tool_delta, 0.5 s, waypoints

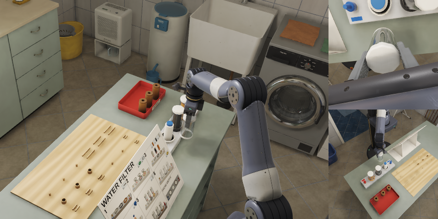R 211 1009 1163, 0 100 0, 27 0 96, 55. Base. Camera 1198, 7 64 77, 99 -10 0

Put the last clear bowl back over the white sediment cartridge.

R558511449500500458490 B500501500
